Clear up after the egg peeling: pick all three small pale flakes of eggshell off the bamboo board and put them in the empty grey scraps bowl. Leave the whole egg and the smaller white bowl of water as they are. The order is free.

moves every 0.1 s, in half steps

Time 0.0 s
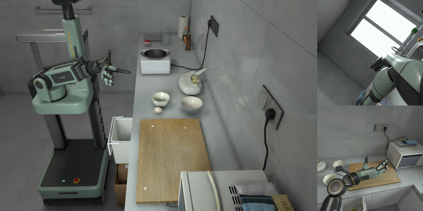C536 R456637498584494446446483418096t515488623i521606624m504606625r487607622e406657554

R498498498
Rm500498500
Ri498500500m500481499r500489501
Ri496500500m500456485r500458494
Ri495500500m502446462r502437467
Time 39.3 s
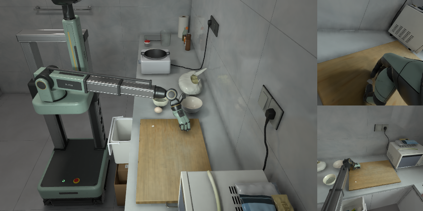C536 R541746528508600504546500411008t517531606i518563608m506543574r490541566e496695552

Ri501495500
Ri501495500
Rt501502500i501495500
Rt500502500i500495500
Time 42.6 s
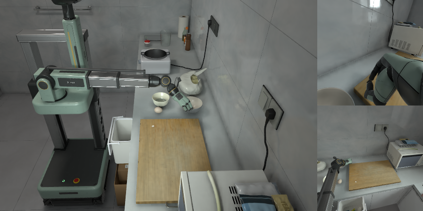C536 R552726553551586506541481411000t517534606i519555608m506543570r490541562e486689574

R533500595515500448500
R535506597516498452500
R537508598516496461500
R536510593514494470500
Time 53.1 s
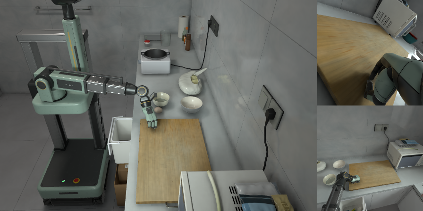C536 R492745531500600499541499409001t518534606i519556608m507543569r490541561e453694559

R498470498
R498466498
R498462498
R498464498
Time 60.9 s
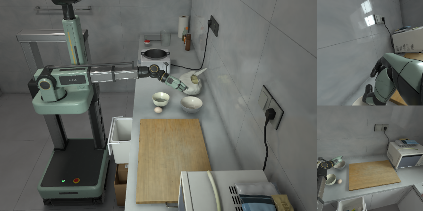C536 R546702576579559515535477409012t518528607i518565608m507543574r490540566e469682590

hold
hold
hold
hold
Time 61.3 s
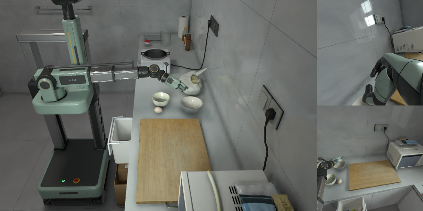C536 R546702576579559515535477409012t518528607i518565608m507543574r490540566e469682590

hold
hold
hold
hold
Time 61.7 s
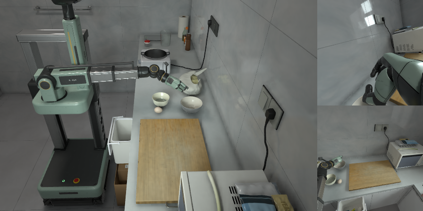C536 R546702576579559515535477409012t518528607i518565608m507543574r490540566e469682590

hold
hold
hold
hold
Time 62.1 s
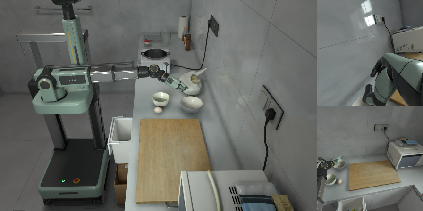C536 R546702576579559515535477409012t518528607i518565608m507543574r490540566e469682590

hold
hold
hold
hold
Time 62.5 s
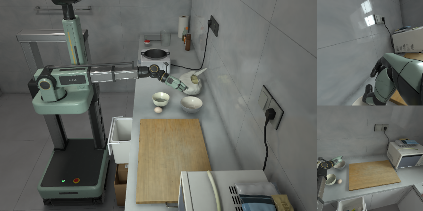C536 R546702576579559515535477409012t518528607i518565608m507543574r490540566e469682590

done
